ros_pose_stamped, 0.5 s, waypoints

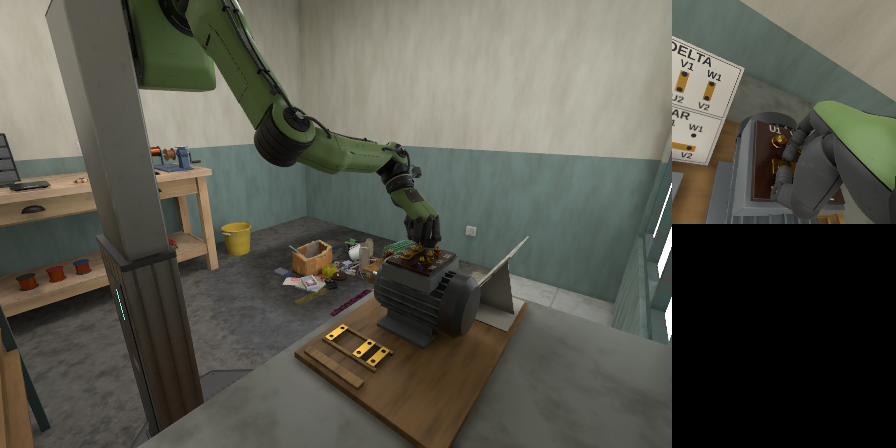R 334 -543 188, -1 -7 -100, -35 -93 7, 2, tips 18 35 105, 19 58 107, 7 45 63, -10 43 56. Base. Camera -271 -862 469, 68 66 -32, 70 -72 -1
pose: {position: {x: 0.3339, y: -0.5428, z: 0.1882}, orientation: {x: 0.983, y: -0.179, z: 0.002, w: 0.037}}
gripper: {position: 0.0018}
thumb: {thumb_x: 0.0175, thumb_y: 0.0348, thumb_z: 0.1052}
index: {index_x: 0.0185, index_y: 0.0580, index_z: 0.1073}
middle: {middle_x: 0.0067, middle_y: 0.0451, middle_z: 0.0628}
ring: {ring_x: -0.0099, ring_y: 0.0426, ring_z: 0.0559}
base: {forward: 0.0000, left: 0.0000, turn_left: 0.000}

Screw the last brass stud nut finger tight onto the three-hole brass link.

pose: {position: {x: 0.3353, y: -0.5418, z: 0.1889}, orientation: {x: 0.864, y: -0.498, z: 0.030, w: 0.070}}
gripper: {position: 0.0000}
thumb: {thumb_x: 0.0185, thumb_y: 0.0388, thumb_z: 0.1038}
index: {index_x: 0.0196, index_y: 0.0518, index_z: 0.1044}
middle: {middle_x: 0.0067, middle_y: 0.0451, middle_z: 0.0627}
ring: {ring_x: -0.0099, ring_y: 0.0426, ring_z: 0.0558}
